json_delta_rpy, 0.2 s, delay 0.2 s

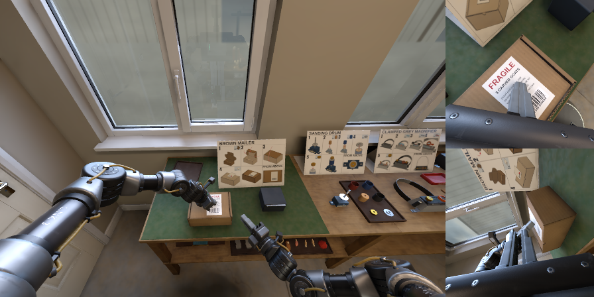R 459 -104 146, 83 54 -12, -14 0 -99, 8. L 572 32 100, 26 -43 -87, -86 -51 -1, 0. Base. Camera 133 -2 834, 76 -2 -65, -2 -100 0

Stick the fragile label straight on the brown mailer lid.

{"right": {"grip": 0.08}, "left": {"position": {"x": -2.0, "y": 0.0, "z": 7.0}}}
